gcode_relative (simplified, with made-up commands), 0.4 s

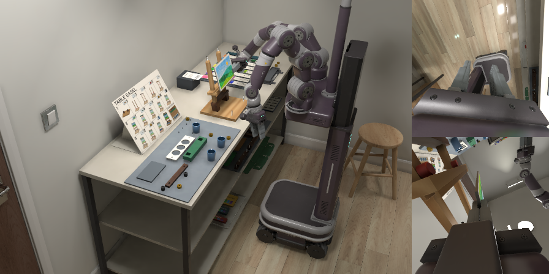R 507 -68 1020, 3 100 -3, -96 3 28, 5. L 192 411 948, -25 9 -96, 84 -47 -27, 40. Base. Camera -269 2119 2112, 33 -76 -56, -92 -40 0

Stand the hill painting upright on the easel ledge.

T1 G91 G1 X29.4 Y-26.9 Z-7.1 A1.2 B-5.5 C1.0 S0.0
T2 G91 G1 X-0.1 Y-0.4 Z0.2
